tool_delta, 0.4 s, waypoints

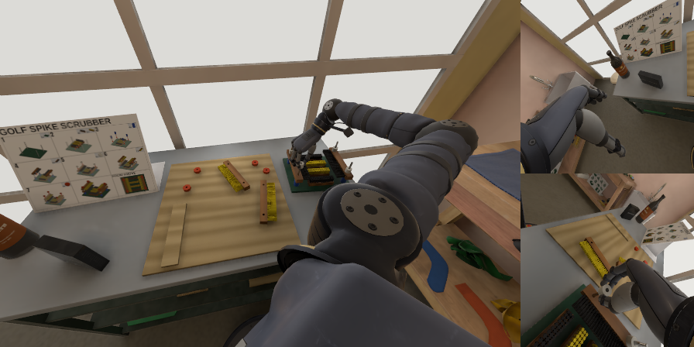R 163 463 528, 0 100 1, -90 0 -43, 14, tips 15 33 124, 24 62 125, 6 62 125, -10 43 56, -22 41 51. L -463 140 -108, 0 100 0, 79 0 -61, 96, tips 15 12 123, 21 -106 124, 4 -106 125, -13 -107 122, -28 -104 102. Base. Head -52 44. Camera 602, 0 70 71, 100 0 0

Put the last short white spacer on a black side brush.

R501500520500500500486t501513496i499494498m500493497r500500500l501499501 L500500500 B500500500
